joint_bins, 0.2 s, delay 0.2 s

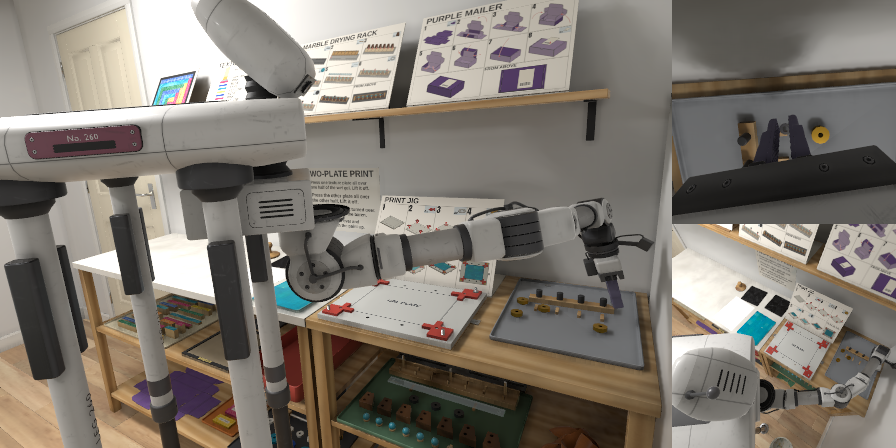R joints 10 97 -104 52 -91 79 -109, 948 148 864, 24 -14 -96, -47 -88 1, 15. Torso joints 592. Base. Camera 238 -739 1326, 5 97 -23, 99 -7 -7

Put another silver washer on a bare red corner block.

139 136 129 169 130 135 181 30 128 128 128 128
